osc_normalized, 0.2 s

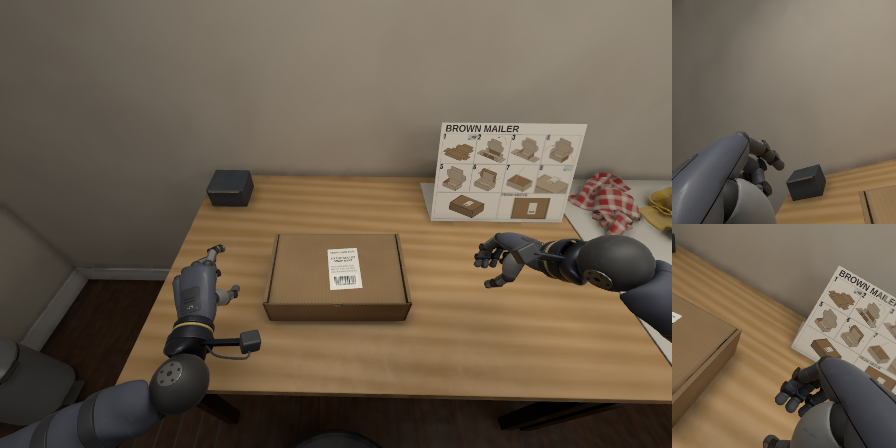R 445 -302 973, 0 21 -98, 100 1 0, 32, tips 15 23 124, 21 70 125, 4 70 125, -13 71 122, -27 73 109. L 444 219 982, 75 -6 -66, -64 -31 -70, 47, tips 15 -4 124, 15 -89 125, 6 -43 74, -10 -40 66, -21 -39 60. Base. Head 0 48. Camera 129 0 1470, 67 0 -74, 0 -100 0

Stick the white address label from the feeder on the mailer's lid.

[0.000, 0.000, 0.000, 0.000, 0.000, 0.000, -0.22, 0.000, -0.093, 0.000, 0.000, 0.093, 0.000, 0.000, 0.084, 0.000, 0.000, 0.084, 0.000, 0.000, 0.084, 0.000, 0.000, 0.000, 0.000, 0.000, 0.000, 0.000, -0.27, 0.000, 0.050, 0.000, 0.000, -0.050, 0.000, 0.000, 0.000, 0.000, 0.000, 0.000, 0.000, 0.000, 0.000, 0.000, 0.000, 0.000, 0.000, 0.000, 0.000]
